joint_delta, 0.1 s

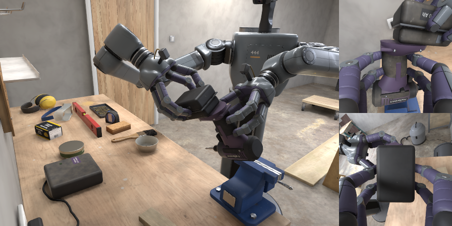R joints 57 49 -27 65 -73 99 -128, 704 -292 308, 12 79 -60, 79 -45 -42, 71, tips 22 -44 175, 22 46 176, -22 41 175, -22 -40 175. L joints 88 26 -82 90 -119 42 -75, 729 -197 268, 63 -60 -49, -77 -59 -25, 50, tips 21 33 176, 22 -36 175, -22 -33 175, -22 37 176. Torso joints 657. Camera 1330 -251 518, -92 -15 -36, -17 98 2

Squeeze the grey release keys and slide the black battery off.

R497505500505502505500485t500536489i500447482m500452482r500547482 L500502502505497502508485t501461484i499546480m499547479r499449477
